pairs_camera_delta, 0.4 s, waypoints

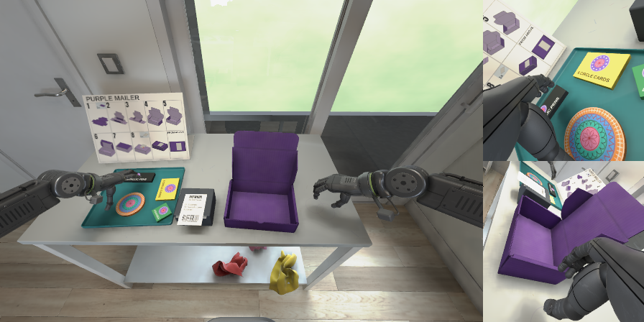R 253 118 550, -12 64 76, -83 -48 28, 40, tips 13 13 104, 18 66 105, 3 65 105, -11 66 102, -23 67 92. L -415 116 651, 0 69 73, -34 68 -65, 81, tips 13 31 89, 18 -110 90, 3 -111 90, -11 -111 87, -26 -104 71. Base. Head 0 45. Camera 1416, 0 -71 -71

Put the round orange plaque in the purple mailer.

R: position x=+0 y=+0 z=+0 grip=-1 thumb thumb_x=+0 thumb_y=+0 thumb_z=+0 middle middle_x=+0 middle_y=+0 middle_z=+0 ring ring_x=+0 ring_y=+0 ring_z=+0 little little_x=+0 little_y=+0 little_z=+0 | L: position x=-2 y=+5 z=-2 rotation rx=-1.5 ry=+0.2 rz=+0.2 thumb thumb_x=+0 thumb_y=+0 thumb_z=+0 index index_x=+0 index_y=+0 index_z=+0 ring ring_x=+0 ring_y=+0 ring_z=+0 little little_x=+0 little_y=-1 little_z=-2 | base forward=+0 left=+0 turn_left=+0.0 | head pan=+0.0 tilt=-0.1
